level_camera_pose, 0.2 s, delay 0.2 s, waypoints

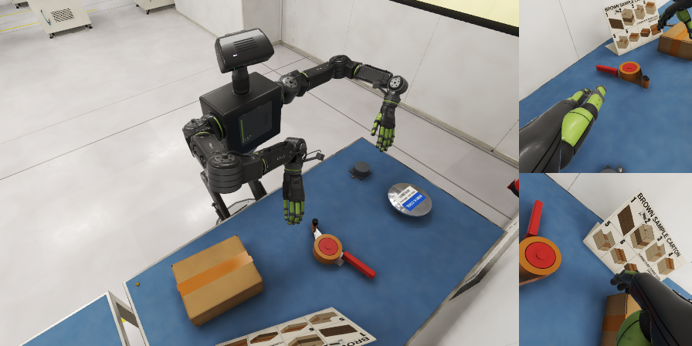R 87 825 571, -23 97 2, 21 7 -98, 96, tips 15 -25 115, 21 119 116, 4 119 117, -12 120 113, -28 115 94. L 451 785 909, -44 89 6, -5 -9 99, 29, tips 55 -104 74, 27 -143 96, 5 -153 102, -18 -145 98, -40 -123 85. Base. Camera 1851, -2 75 66, 100 3 0
R522706393477597502521507402096t500500500i500500500m500500500r500500500l500500500 L613696477456589506495491599029t500500500i500500500m500500500r500500500l500500500 B500500500

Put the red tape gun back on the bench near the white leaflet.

R520705394475597502524508403096i500501500l500501499 L613696477456590506495491599028m500501501r500499500
